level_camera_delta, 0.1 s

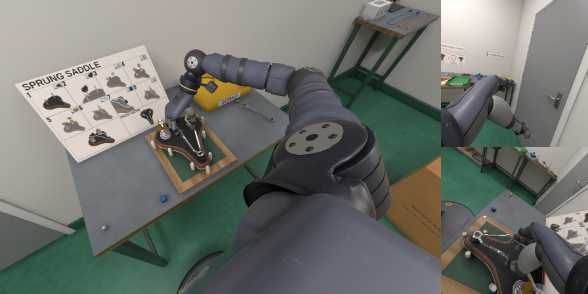R -123 496 440, 11 99 -7, -80 5 -59, 28, tips 15 20 124, 21 68 125, 4 60 125, -12 65 121, -27 88 109. L -578 211 -58, -71 50 50, 70 42 57, 96, tips 15 12 123, 21 -106 124, 4 -106 125, -13 -107 122, -28 -104 102. Base. Head -50 53. Camera 1415, 0 80 59, 100 0 0

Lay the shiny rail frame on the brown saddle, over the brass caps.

R501502500501500500485t501514498i500492499m500497499r500500500l500500500 L500500500 B500500500 E501500
